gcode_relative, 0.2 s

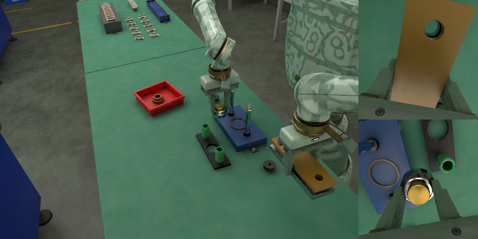R 441 -27 116, 1 0 -100, 100 -3 1, 39. L 393 311 153, -1 0 -100, 100 -3 -1, 56. Base. Camera 774 669 687, -21 -75 -62, -94 33 -8

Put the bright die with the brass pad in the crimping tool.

T1 G91 G1 X-35.6 Y8.7 Z-5.0 A0.0 B0.0 C0.0 S0.4
T2 G91 G1 X0.0 Y0.0 Z0.0 A0.0 B0.0 C0.0 S45.5
